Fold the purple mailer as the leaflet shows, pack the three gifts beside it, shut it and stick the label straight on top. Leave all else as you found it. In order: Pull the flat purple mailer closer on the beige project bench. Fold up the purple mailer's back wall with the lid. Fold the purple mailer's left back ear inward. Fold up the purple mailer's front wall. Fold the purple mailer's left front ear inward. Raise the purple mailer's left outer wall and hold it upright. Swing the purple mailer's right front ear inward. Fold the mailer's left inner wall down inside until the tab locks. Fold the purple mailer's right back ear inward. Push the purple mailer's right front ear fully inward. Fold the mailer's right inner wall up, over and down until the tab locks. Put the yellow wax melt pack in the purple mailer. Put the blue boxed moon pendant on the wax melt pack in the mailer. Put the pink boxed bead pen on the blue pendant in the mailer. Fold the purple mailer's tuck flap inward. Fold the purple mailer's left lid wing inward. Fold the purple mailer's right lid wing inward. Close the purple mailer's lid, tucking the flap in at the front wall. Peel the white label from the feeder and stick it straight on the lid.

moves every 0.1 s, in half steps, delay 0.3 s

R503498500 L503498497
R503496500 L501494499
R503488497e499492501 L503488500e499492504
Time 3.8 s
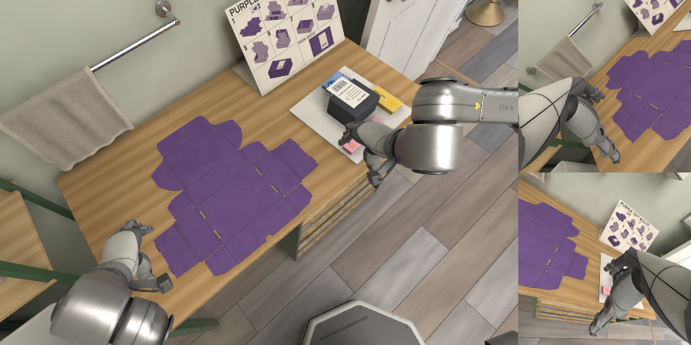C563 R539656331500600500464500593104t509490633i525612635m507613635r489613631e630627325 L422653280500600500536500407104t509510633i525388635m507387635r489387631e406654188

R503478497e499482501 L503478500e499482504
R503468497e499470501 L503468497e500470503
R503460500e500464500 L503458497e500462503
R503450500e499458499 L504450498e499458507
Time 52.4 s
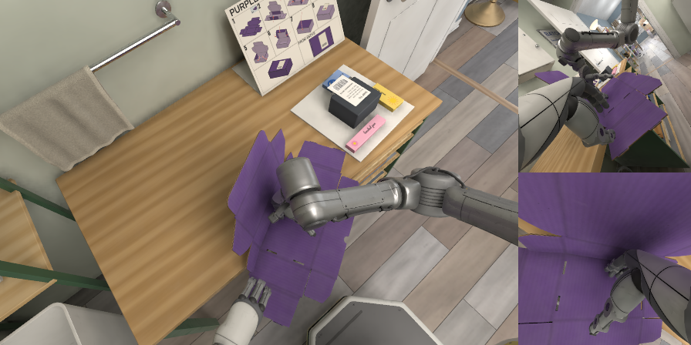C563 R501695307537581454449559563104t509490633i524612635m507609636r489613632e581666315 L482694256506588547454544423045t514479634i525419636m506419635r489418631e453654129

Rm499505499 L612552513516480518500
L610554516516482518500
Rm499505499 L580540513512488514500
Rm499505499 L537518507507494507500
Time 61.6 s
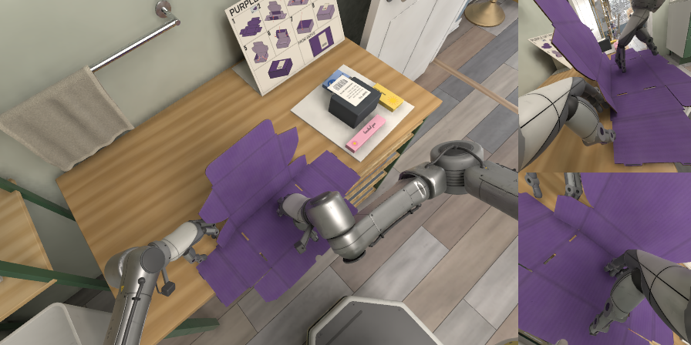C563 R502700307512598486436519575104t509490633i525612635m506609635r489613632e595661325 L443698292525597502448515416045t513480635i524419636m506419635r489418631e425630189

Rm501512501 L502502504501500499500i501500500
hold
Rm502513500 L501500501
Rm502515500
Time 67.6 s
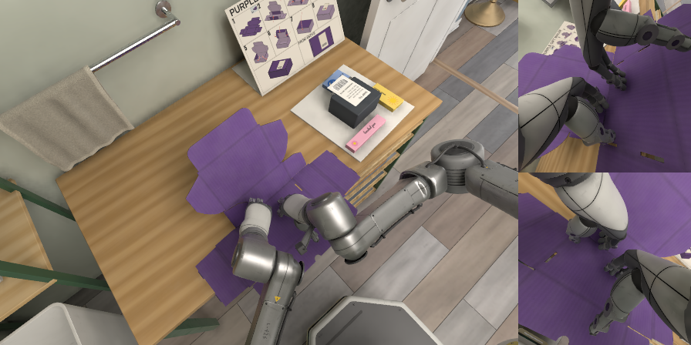C563 R503700306512598486436518575104t509490633i525612635m507612635r489613632e595660326 L473699305476595518468509406045t513480635i524419635m506419635r489417632e460678189

Rm502517498 L433494452529534477500
L415492469517514472500r500501499e438416444
L411490484504498471500
L443492494496494480500t500500499
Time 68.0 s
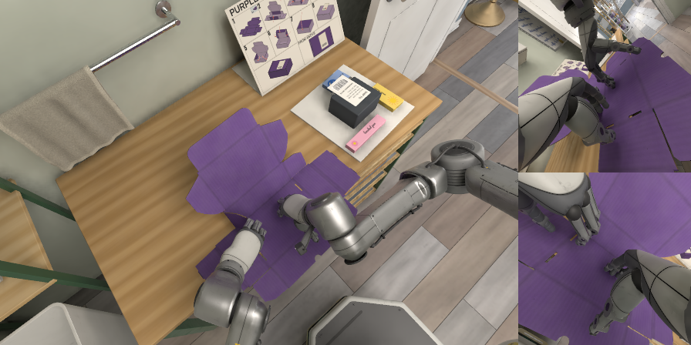C563 R503700306512598486436519575104t509490633i525612635m506612635r489613632e595660326 L467697292493592540441528424045t513480635i524419635m506419635r489417632e445664167

L479496500
hold
hold
L459494498501508484500e499502513
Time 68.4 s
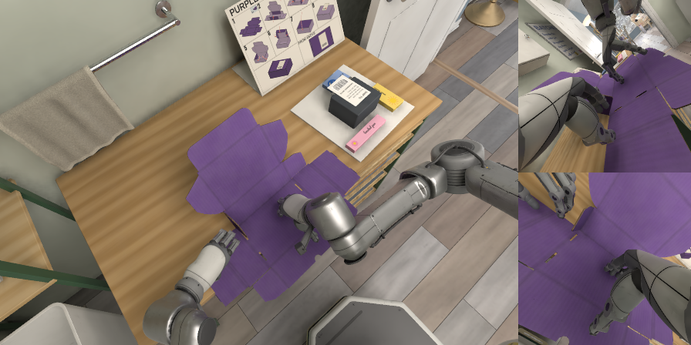C563 R502700306512598486436519575104t509490633i525612635m506612635r489613632e595660326 L453695289507590543445540426045t514480634i524419635m506419635r489418631e439655164

L418484495501516469500e494502533
L400476512508518459500
Rm502516499 L406480539514514461500
L418484563518510465500
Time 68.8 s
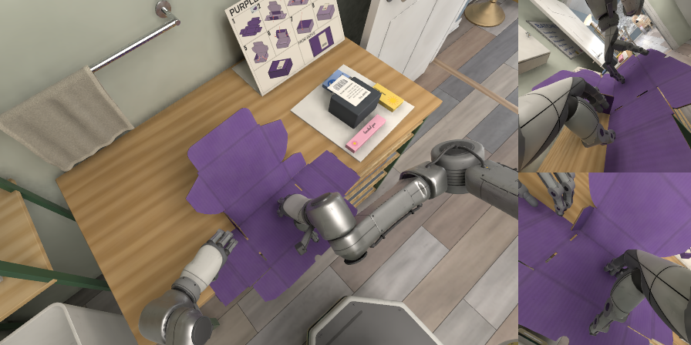C563 R503700306512598486436519575104t509490633i525612635m507613635r489613632e595660326 L448694289515589543446543428045t514480634i524419635m506419635r489418631e438656166

L434490578518506471500
L470496581513504480500
L508500577508502488500
L536498562501502496500
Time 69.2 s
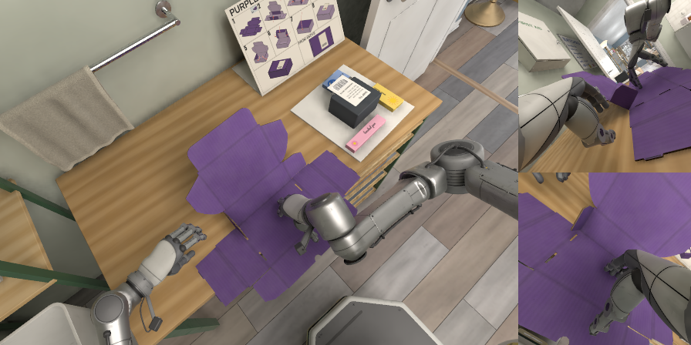C563 R502700306512598486436518575104t509490633i525612635m506611635r489613632e595660326 L431690297542577549454564439045t514480634i524419635m506419635r489418631e439657190

Rm502518498 L550494546497504500500e508500529
L550484516493514502500e496490510
L543472488490522502500e487482502
L534472471490524502500e486482495
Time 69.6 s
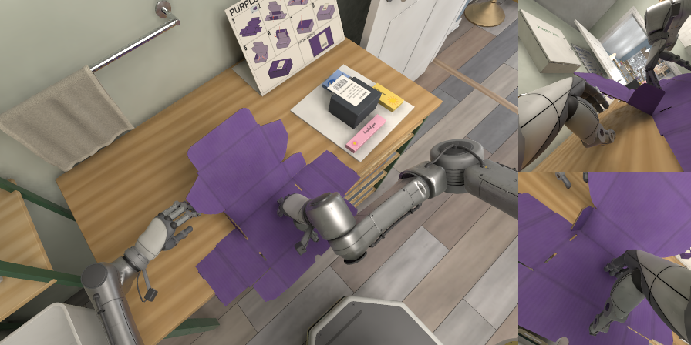C563 R502700306512598486436518575104t509490633i525612635m506611635r489613632e595660326 L433689312549570551458571443045t514480634i524419635m506419635r489418631e442657203

L528478469492522500500
L527486473492520500500
L524488476492518500500
L514494488
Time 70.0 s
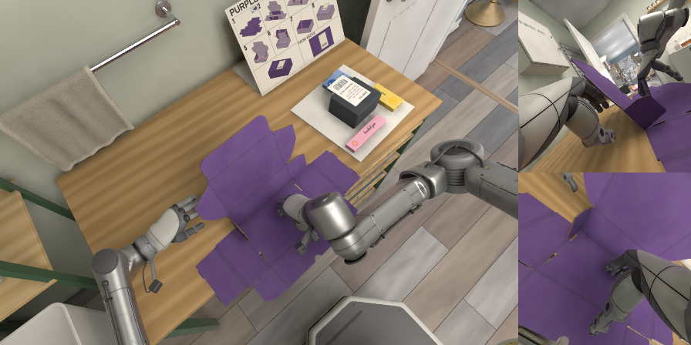C563 R503700306512598486436518575104t509490633i525612635m506612635r489613632e595660326 L442684309555574539449567446045t514480634i524419635m506419635r489418631e439654202

L497500503501500499500
L488504513504494498500
L482506514503492500500
L470504500503492500500
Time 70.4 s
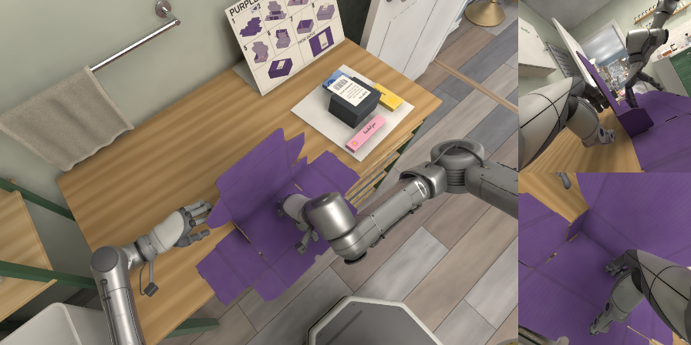C563 R503700306512598486436518575104t509490633i525612635m506612635r489613632e595660326 L446682304558576531444564448045t514480634i524419635m506419635r489418631e439653202

L454504480503492500500
Rm502518498 L443502462
L441502452500498500500
R500522503484500488500 L473504440496492507500e484496431
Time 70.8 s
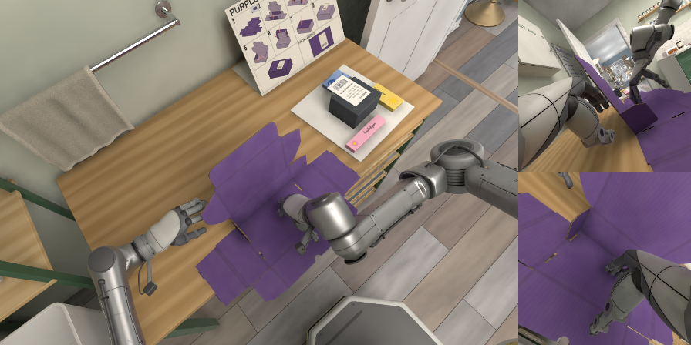C563 R503700306512598486436518575104t509490633i525612635m507612635r489613632e595660326 L441683305556574536447566447045t514480634i524419635m506419635r489418631e439653202

R497518506479500484500 L518504424491484519500
R497516506475498480500 L554506411488480525500
R497516506473498479500 L572506406489478527500
R498516509473498479500 L585510412493478526500
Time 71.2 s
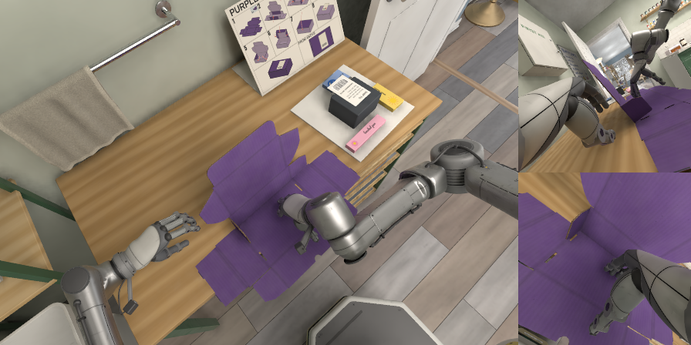C563 R502700307514598484437521575104t509490633i525612635m506610635r489613632e594659326 L432684294552577538447563443045t514480634i524419635m506419635r489418631e436652187

R498516509473500479500m502521497 L597514423495478523500e516474360
R498514509472500480500 L605518436499478518500e521474384
R498514509472500480500m502523496 L611520447504480514500e532490405
R498514509473498479500i499500500m502524496 L617520455506482511500e556528421
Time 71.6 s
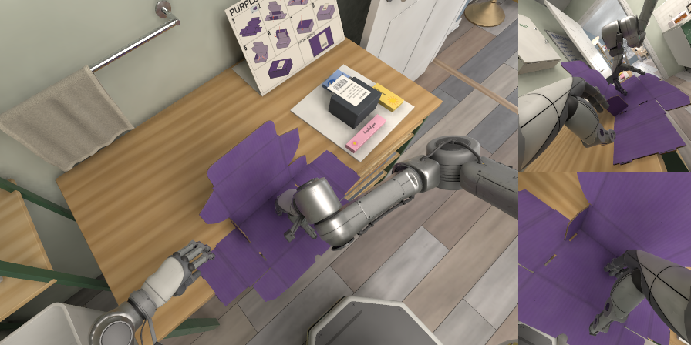C563 R501698308524594474440535572104t509490633i525612635m507609636r489613632e589656327 L446686276529587539447549431045t514480634i524419635m506419635r489418631e437650154

R496514507473498479500i499501500 L618522456508482512500e586566429
R497514506473500479500m502525495 L619524462509482514500
R500514506475500480500e470484500 L617528469509480514500
R502514504479500481500i500503499m503526494e475480504 L614536482511478515500
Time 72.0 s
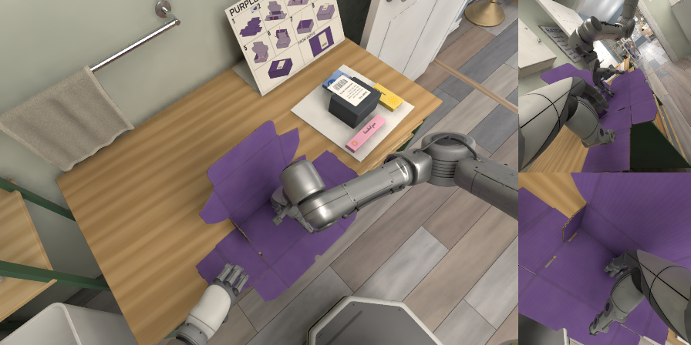C563 R500696310533586462444550566103t509490633i525611635m507609636r489613632e584652328 L468690264514589543452544424045t514480634i524419635m506419635r489418631e448654136

Re485488502 L609546499514478518500
Ri500504498m502526493 L610554513516480518500
Rm502526493 L609556520516482518500
R506520497m502527493 L589546518513486515500
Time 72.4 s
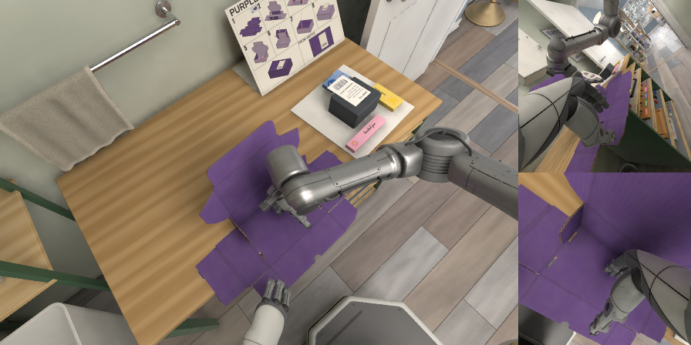C563 R499694311540578453450562560104t509490633i525611635m507610636r489613632e580648329 L491697258498586551460546421045t514480634i524419635m506419635r489418631e487679128

L550524510508492510500
Ri499505498
Ri499506498m501528493
R504518496491500495500m500528493
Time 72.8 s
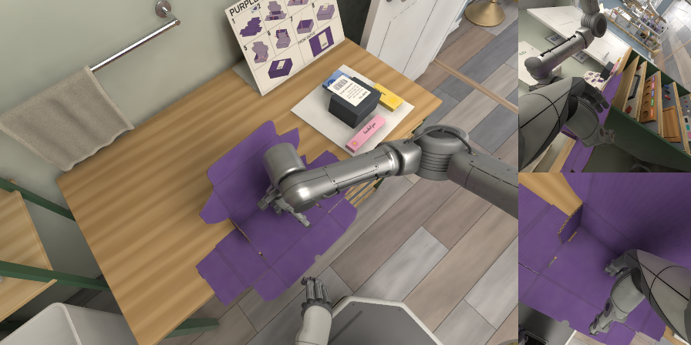C563 R499694311540578453450562560104t509490633i525610636m507610636r489613632e579648329 L510707262483579558464550421045t514480634i524419635m506419635r489418631e521686129

Rm501528492
Ri500506498m501528492
Ri501506498
hold
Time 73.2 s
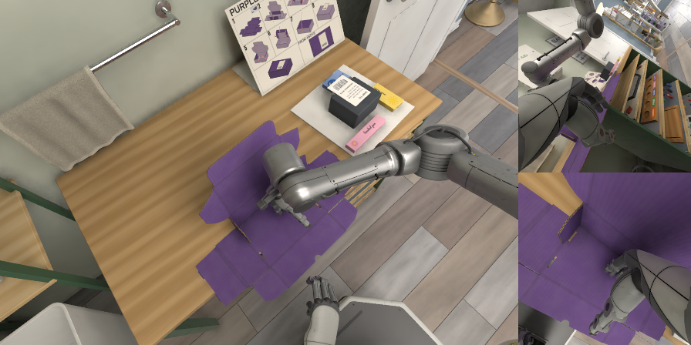C563 R499694311541578452450563560104t509490633i524611635m507611635r489613632e579648329 L510707262482579559464550421045t514480634i524419635m506419635r489418631e521686128

Ri501506498 L496502502
hold
hold
hold
L500538503
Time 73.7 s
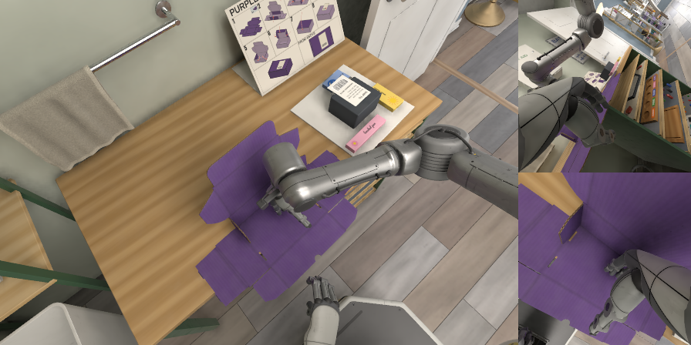C563 R499694311541578452450563560104t509490633i524612635m507612635r489613632e580648329 L510707262482579559464550421045t514480634i524419635m506419635r489418631e521686128

Ri502506498 L500574503
L499592501
Rm500528492 L496588504
L491580510
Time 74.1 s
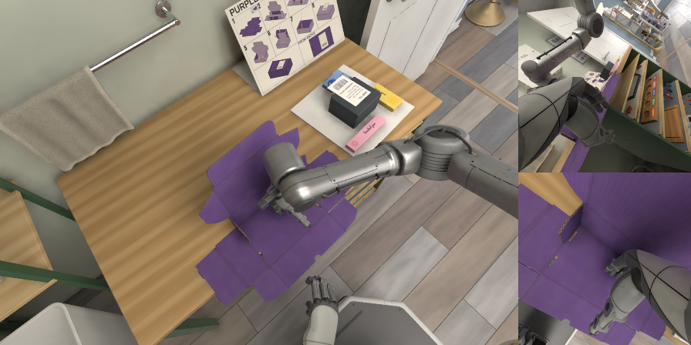C563 R499694311540578452450563560104t509490633i524612635m507612635r489613632e580648329 L510712262482579559464550421045t514480634i524419635m506419635r489418631e520686128

L481566521
Ri502506498 L471540535
L464512543
L473482532
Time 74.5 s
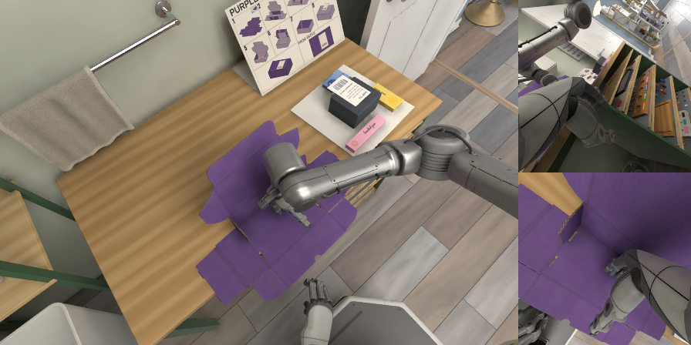C563 R499694311541578452450563560104t509490633i524612635m507612635r489613632e580648329 L509729263482579559464550422045t514480634i524419635m506419635r489418631e517687131

L487460515
Ri503507497 L496444502496502499500
L499436499491504495500e484498499
L496434502487506491500
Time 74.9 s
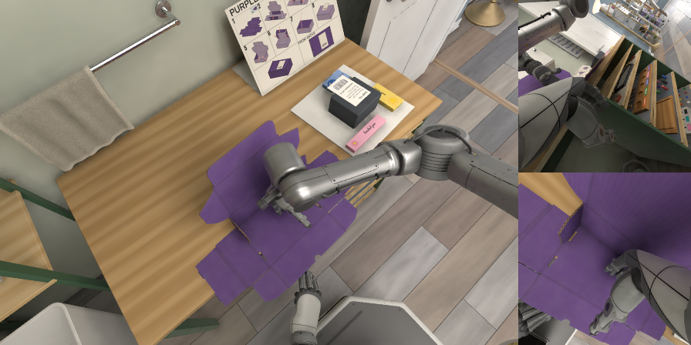C563 R499694311541578452450563560104t509490633i524612635m507612635r489613632e580648329 L503730270482579559464550422045t514480634i524419635m506419635r489418631e512690137

Rm499528492 L490432508484508488500
L486432512481508488500r499498501
L485432516481508488500
L487434520478508488500
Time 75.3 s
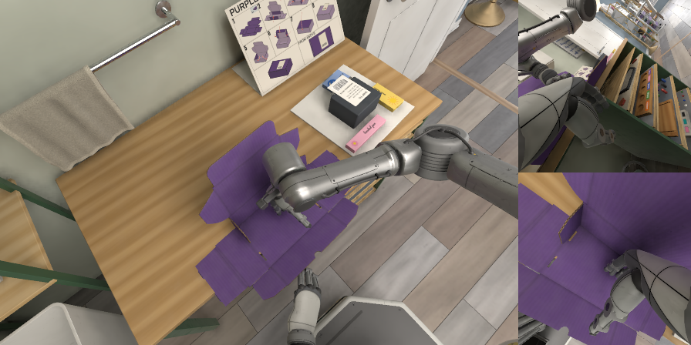C563 R499694311541578452450563560104t509490633i525612635m507612635r489613632e579648329 L503718270487583554463546419045t514480634i524419635m506419635r489420631e506689139

L486434525478508488500r499497500
L480440531477508490500
L474446538475506488500e412490593
L468458544471506487500e413482602
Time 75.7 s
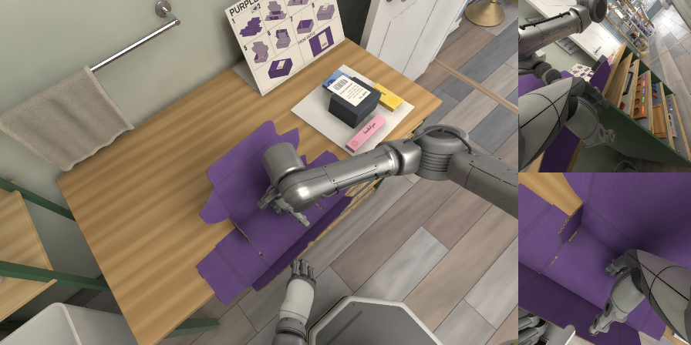C563 R499694311541578452450563560104t509490633i525612635m507612635r489613632e579648329 L501705272497591541461537416045t514480634i524419635m506419635r489419632e490690150

Ri502508497 L463470550470506486500
L460490550477504490500r499496500
L461508546485502492500
L474512528493500496500
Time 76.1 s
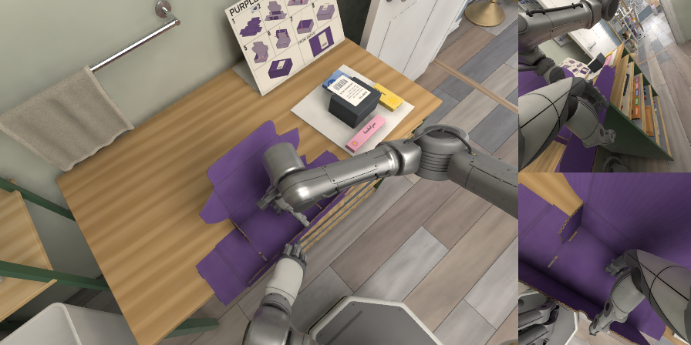C563 R499694311541578452450563560104t509490633i525612635m507612635r489613632e579648329 L496696279506597524459524412045t514480634i524419635m506419635r489419632e472686169

L487506515
L496502504r498496500
hold
hold
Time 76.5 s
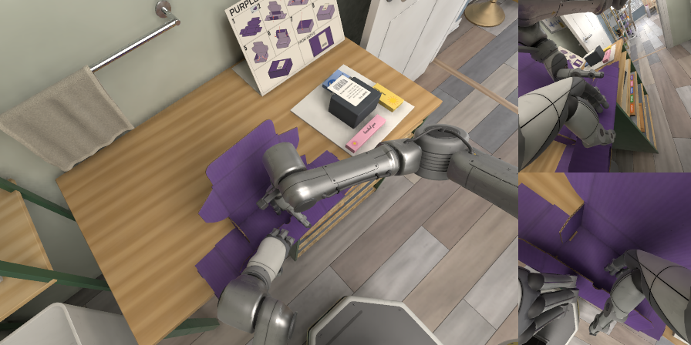C563 R499694311540578452450563560104t509490633i525613635m506613635r489613632e580648329 L490696286510598515459518411045t514480634i524419635m506419635r489419631e466683177

Ri502506498m499526493
Lr499497501
hold
Ri503505498m499525493
Lr499497502
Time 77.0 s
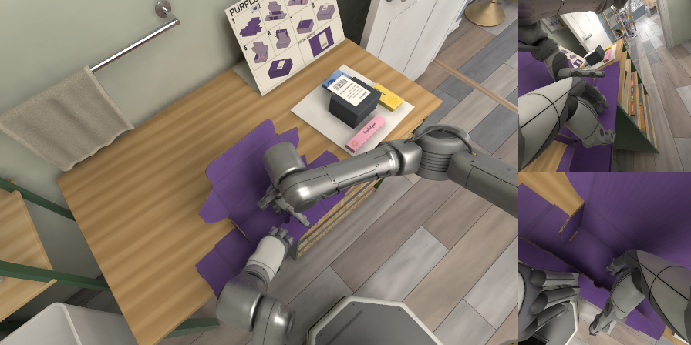C563 R499694311540578452450563560104t509490633i525613635m506613635r489613632e580648329 L490696286510598515459518411045t514480634i524419635m506419635r488418630e466683177

Ri502505498m500524494
hold
hold
R508522497494498495500i501504499
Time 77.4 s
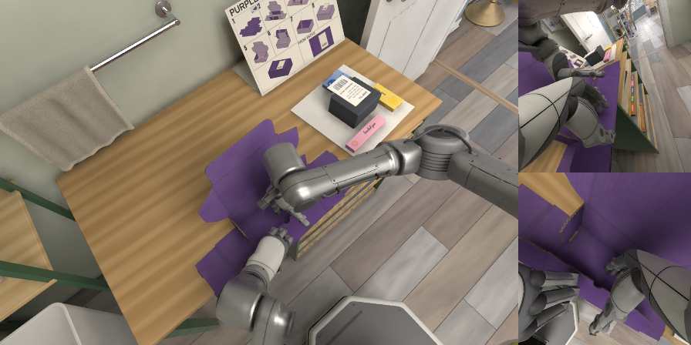C563 R499694311540578452450562560104t509490633i526614634m506614635r489613632e580648329 L490696286510598515459518411045t514480634i524419635m506419635r488418631e466683177

R511524494500498500500m500523495
R512528490506500505500 L501504501
R514528488510500509500 L512496490
R516530488510500509500i500503499 L522490476501500501500r500497500
R518530486510500509500m501523495 L528492469510498504500
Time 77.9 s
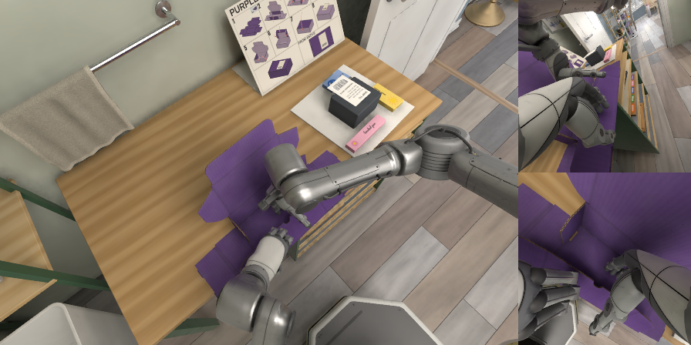C563 R499695310538581456447559562104t509490633i526613635m506613635r489613632e582649330 L490696286510598515459518411045t514480634i524419635m506419635r488418632e466683177

R515528487508500510500i499499500 L530498467517496508500r500499500
R512526490502500504500i499497501 L524508473517496508500
Ri499497501 L517516481513498506500r500501500
Ri499498501m501519496 L513522485510498504500
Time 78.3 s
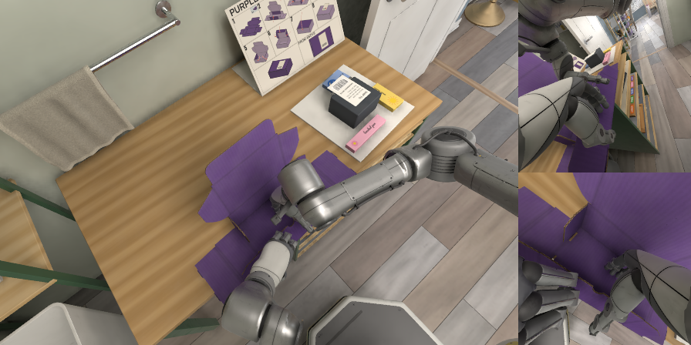C563 R500697309529590467442543569104t509490633i526617633m506614634r489613632e588653329 L494694281508598520460522411045t514480634i524419635m506419635r488416632e471686169

L512524484510498504500r500502500
Rm501518497 L512522484509498505500
Rm501518497 L510520483509498505500t500502500i500497500m500497500r500499499
Rm501517497 L509522481510498507500t499506500i500494500m500494500r500494499
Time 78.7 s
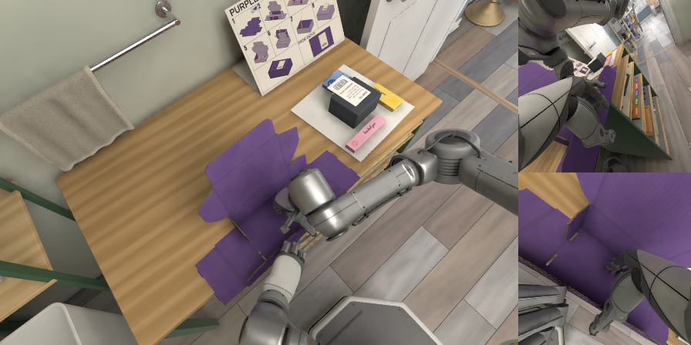C563 R501697308526592470441539570104t509490633i525613634m506615634r489613632e589653329 L497697277503595530460529413045t514480634i524419635m506419635r488416632e479688160

Rm501516498 L503522476509502508500t499509500i500491500m500491500r500491500e528500455
L483518468503510511500t498511500i500490500m500490500r500490500
Rm501515498 L460510464497518516500t498511500i500489500m500489500r500490500
Rm500514499 L449506461492522517500t498511500i500489500m500489500r500489500
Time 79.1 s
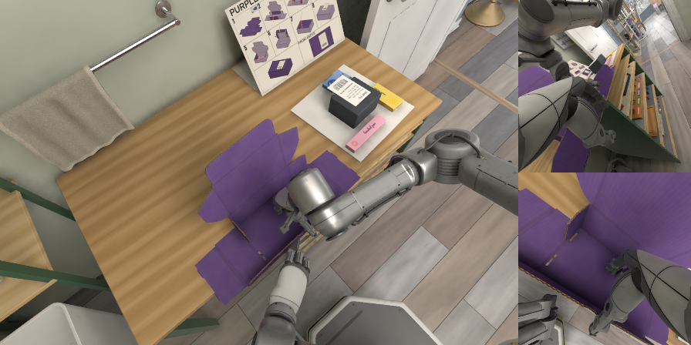C563 R501697308526592470441539570104t509490633i525613635m506615634r489613632e589653329 L499702274499593537460533415053t513483634i524414635m506414635r488414631e486689151

L447506463490524517500t498511500i500489500m500489500r500489500
Rm501514499 L449506461490524517500t498511500i500490500m500489500r500489500
Rt500502500m501514499 L449504461492522517500i500493500
L449504461492522517500
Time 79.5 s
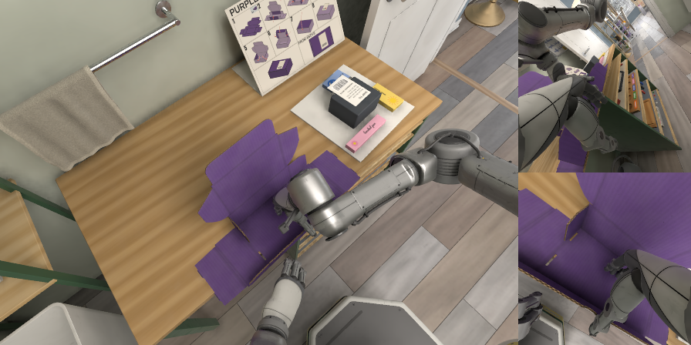C563 R501697308526592470441539570104t509489632i525613635m506614634r489613632e589653329 L491704266493593535446526420081t511497634i524400635m506400635r488400631e470679145

Rt500503500 L449506461491522519500e437432480
Rt500503501m501513499 L449506461490524517500e443432483
Rt500503501 L452506464491522516500e451434485
Rt500503501 L469504477493514510500
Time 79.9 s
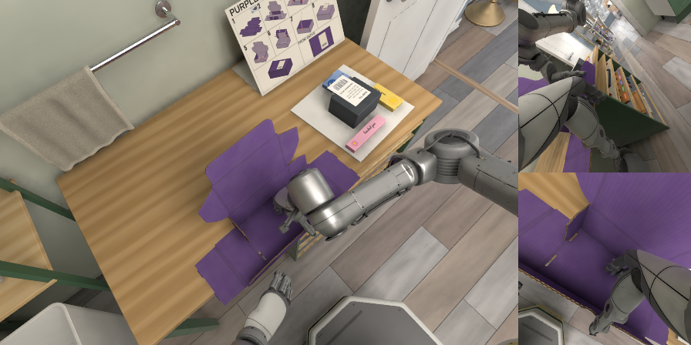C563 R501697308526592470441539570104t509490632i525613635m506614635r489613632e589653329 L479705258486594532431514429099t509507634i525391635m506391635r488391631e455664140

hold
hold
Rm502512499
L501498501
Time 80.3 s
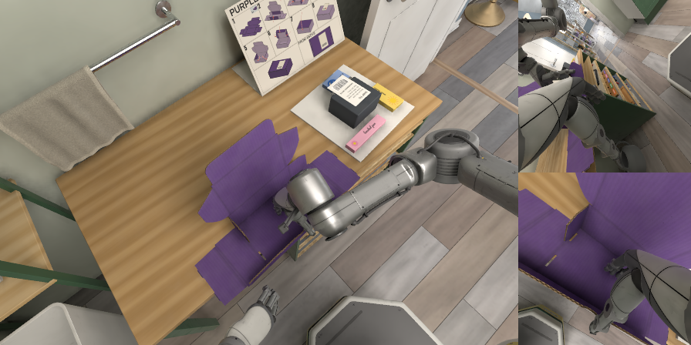C563 R501697308526592470441539570104t509492633i525613635m506614635r489613632e589653329 L471706251481594529421504438099t509507634i525391635m506391635r488391631e448655138

hold
Rm501512500
L504498501
Rm501511500
hold
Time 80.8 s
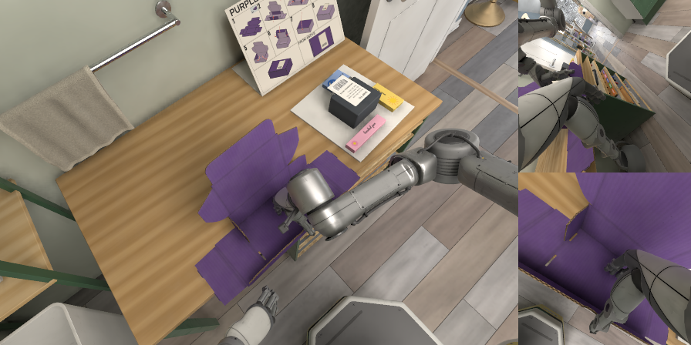C563 R501697308526592470441539570104t509492633i525613635m506614635r489613632e589653329 L471706251481594529422503438099t509507634i525391635m506391635r488391631e448655138

hold
L482498511
L466496520500502500500
L459494527500504500500
Rm501510499 L462494533500506500500
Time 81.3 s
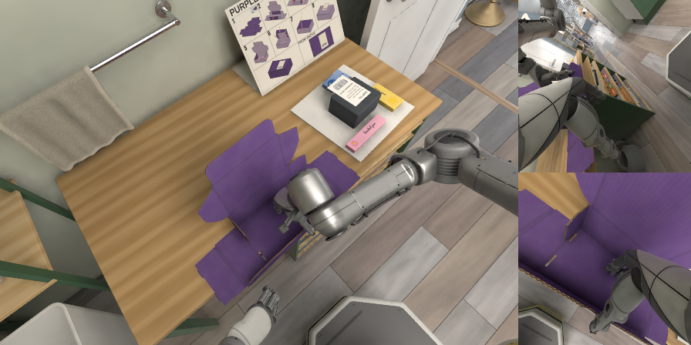C563 R501697308526592470441539570104t509492633i525613635m506614636r489613632e589653329 L471706252481594529422503438099t509507634i525391635m506391635r488391631e448655138

L465492536503510500500
L469488537504518498500
L472484540503520497500
Rm502510499 L478482545500520494500
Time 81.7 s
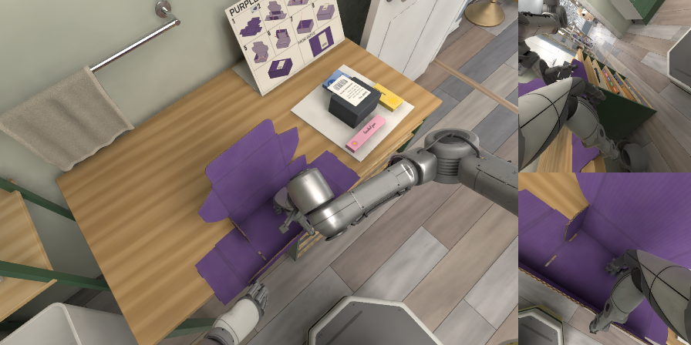C563 R501697308526592470441539570104t509492633i525613635m506613636r489613632e589653329 L463705258482594530419504441099t509507634i525391635m506391635r489391631e441651145

L487484547495516490500
L497484545491512486500
L501488531492508488500r499499500
Lr499498500
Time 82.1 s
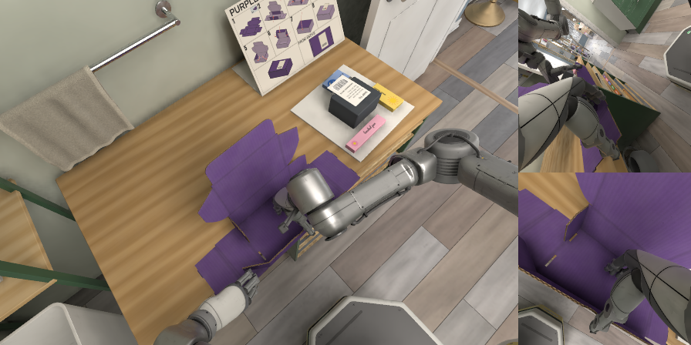C563 R501697308526592470441539570104t509492633i525613635m506613635r489613632e589653329 L458702266490594533412507453099t509507634i525391635m506391635r489391631e435646156

hold
hold
hold
L512492522485492489500r500498499
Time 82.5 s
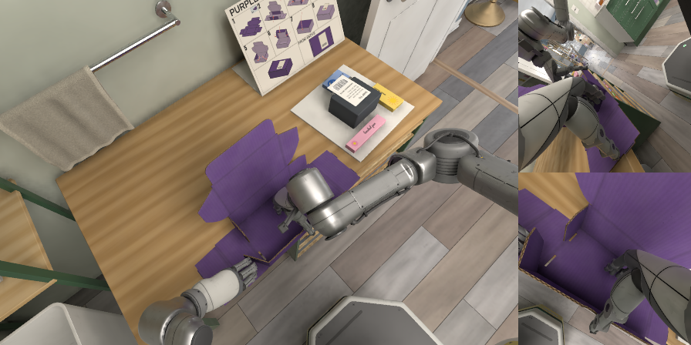C563 R501697309526592470441539570104t509492633i525613635m507613635r489613632e589653329 L458700271497596529410511457099t509507634i525391635m506391635r489392632e433646162

Rm501509500 L520484543472488477500
L521482557470488473500
Rm501508500 L517484559473490476500
L521490554476492481500r500501500
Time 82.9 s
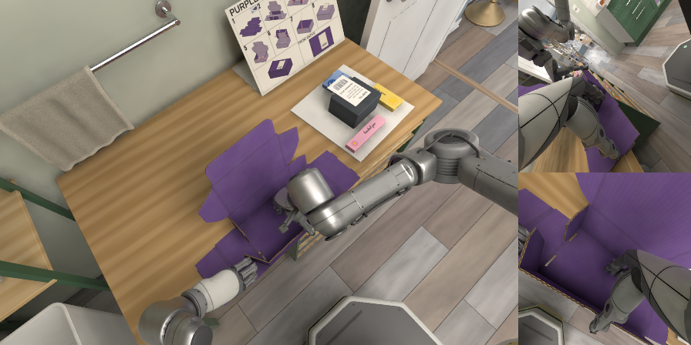C563 R501697308526592470441539570104t509492633i525613635m507614635r489613632e589653329 L460699273501597523413512453099t509507634i525391635m506391635r489391631e432646168

L529494548479494484500
L540498533481494485500
L549500520481494488500
L554500503483496492500
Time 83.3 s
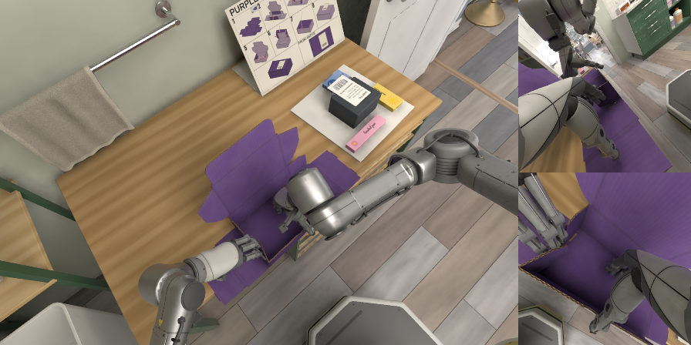C563 R501697309526592470441539570104t509492633i525613635m507613635r489613632e589653329 L464697283516599505418516445099t509507634i525392635m506392636r488390631e432647185

L551500492486496495500i501498500
L535500491491498498500i501497500
hold
hold
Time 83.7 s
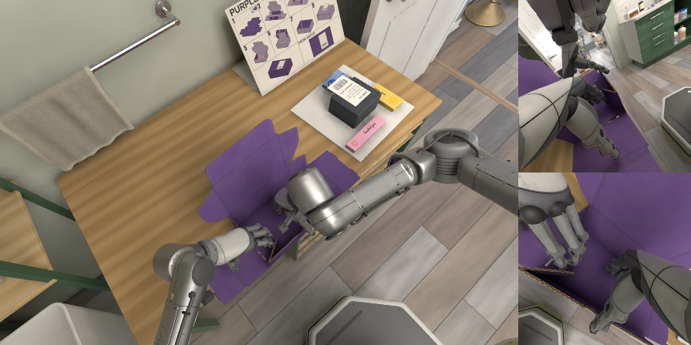C563 R501697309526592470441539570104t509492633i525613635m507613635r489613632e589653329 L474697286523597493421515440098t509507634i524393636m506391635r489391631e434649190

Rm501507501 Li502498499
hold
hold
Li503498499
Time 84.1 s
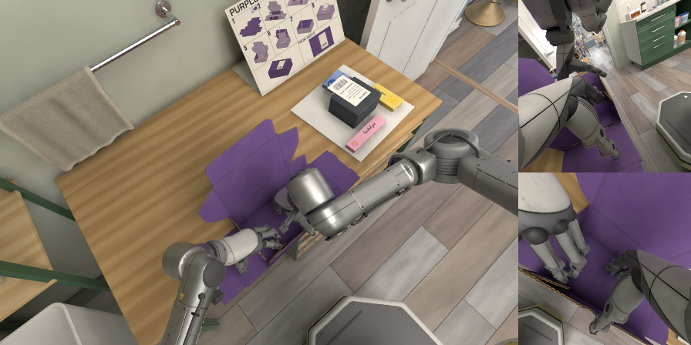C563 R501697308526592470441539570104t509491633i525613635m506614635r489613632e589653329 L477697285524597491422514439099t509507634i524392636m506391635r489391631e434649190

hold
Rm501507501 Li503498499
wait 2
L497498500t500499500i502503500m500501500r500503500
L471498506509504502500t501495500i501507501m500505500r500507500
L444498508519506506500t501492500i500511501m500508500r500509500
L433500490525506514500t502490500i499511501m500510500r500510500
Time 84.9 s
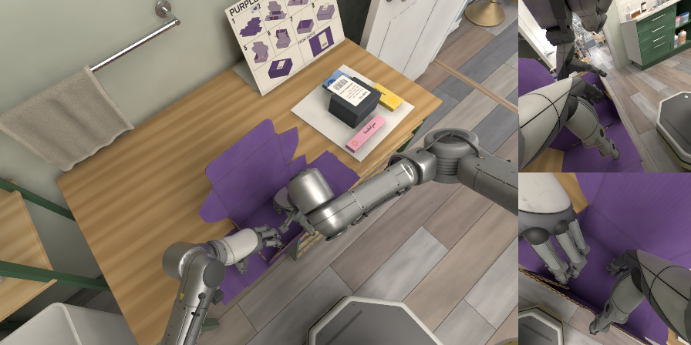C563 R501697309525592470441539570104t509491633i525613635m506613635r489613632e589653329 L477697285524597491422514439099t509507634i524391635m506391635r489391631e434649190

L442500466526506519500t502490500i500511500m500511500r500510500
Rm501507500 L462506441527508521500t502490500i500511500m500511500r500511501
L480510433527508521500t502490500i500510500m500511500r500511501
Rm501507500 L495510455516506515500t502490500i500510500m500511500r500511500
